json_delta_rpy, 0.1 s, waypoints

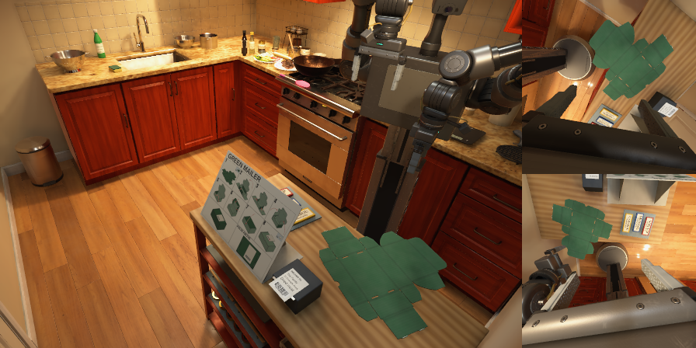R 454 -47 611, 0 0 -100, 0 -100 0, 110. L 429 135 394, 0 0 -100, 100 0 0, 110. Base. Camera 1388 239 924, -66 -48 -58, -61 79 3

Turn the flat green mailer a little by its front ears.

{"right": {"position": {"x": 0.7, "y": -0.4, "z": 0.2}, "rotation": {"roll": 0.1, "pitch": 0.0, "yaw": 0.0}}, "left": {"position": {"x": 0.7, "y": -1.3, "z": 0.4}, "rotation": {"roll": 0.2, "pitch": 0.0, "yaw": 0.5}}, "base": {"forward": 0.5, "left": 0.0, "turn_left": 1.1}}
